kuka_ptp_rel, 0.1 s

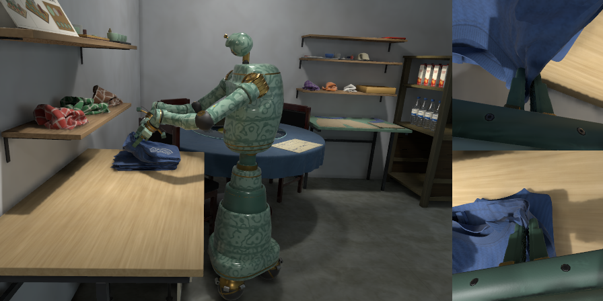R joints 48 21 -46 77 50 -67 -130, 648 -133 934, 63 24 -74, 17 -97 -17, 6. L joints 61 18 -70 74 48 -66 -104, 642 65 932, 63 -18 -75, 9 98 -16, 9. Torso joints 392. Base. Camera 532 1889 1397, -20 -94 -26, -98 19 5

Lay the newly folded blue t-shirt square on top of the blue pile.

R: PTP_REL {A1 0.68, A2 -1.27, A3 -0.50, A4 -4.06, A5 -0.37, A6 3.02, A7 -2.29}
R: GRIP(7.3)
L: PTP_REL {A1 -0.08, A2 -1.31, A3 -0.26, A4 -3.69, A5 -0.70, A6 2.94, A7 -1.51}
L: GRIP(4.7)
